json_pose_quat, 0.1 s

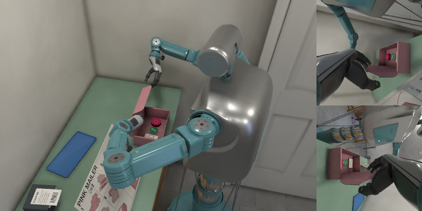R 485 -234 1040, 26 58 -77, -78 60 19, 60, tips 15 9 124, 21 84 125, 4 84 125. L 408 100 1042, 49 -39 -78, 39 90 -20, 60, tips 15 -9 124, 21 -84 125, 4 -84 125. Base. Camera -115 931 2085, 31 -66 -68, -90 -43 1
{"right": {"position": [0.485, -0.234, 1.040], "rotation": [0.254, -0.389, 0.856, 0.225], "gripper": 0.060, "thumb": [0.015, 0.009, 0.124], "index": [0.021, 0.084, 0.125], "middle": [0.004, 0.084, 0.125]}, "left": {"position": [0.408, 0.100, 1.042], "rotation": [0.292, 0.162, 0.929, -0.161], "gripper": 0.060, "thumb": [0.015, -0.009, 0.124], "index": [0.021, -0.084, 0.125], "middle": [0.004, -0.084, 0.125]}, "base": [0.000, 0.000, 0.000]}

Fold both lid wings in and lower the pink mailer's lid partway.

{"right": {"position": [0.490, -0.232, 1.037], "rotation": [0.256, -0.392, 0.856, 0.220]}, "left": {"position": [0.410, 0.098, 1.037], "rotation": [0.298, 0.178, 0.925, -0.157], "thumb": [0.015, -0.010, 0.124]}}
